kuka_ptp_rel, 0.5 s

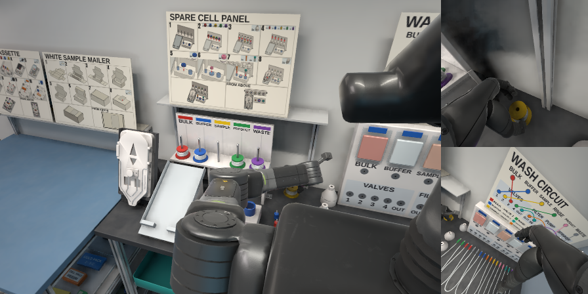R joints 109 45 -58 98 -100 111 -132, 450 -229 1344, -1 0 -100, 100 0 -1, 96, tips 15 -12 123, 21 106 124, 4 106 125, -13 107 122, -28 104 102. L joints 64 15 -83 58 21 -70 118, 665 153 861, 33 -13 -94, -58 -81 -9, 56, tips 15 -12 124, 24 -82 125, 6 -83 125, -10 -40 66, -21 -39 60. Torso joints 363. Base. Camera -209 125 1567, 80 28 -53, 32 -95 -2

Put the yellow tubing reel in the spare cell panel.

L: PTP_REL {A1 -0.70, A2 -0.63, A3 -0.03, A4 -1.50, A5 -0.59, A6 1.10, A7 0.24}
L: GRIP(40.7)
L: SET_thumb({thumb_x 0.1, thumb_y -3.8, thumb_z 0.0})
L: SET_index({index_x 0.0, index_y 5.3, index_z 0.0})
L: SET_middle({middle_x -0.1, middle_y 6.3, middle_z 0.2})
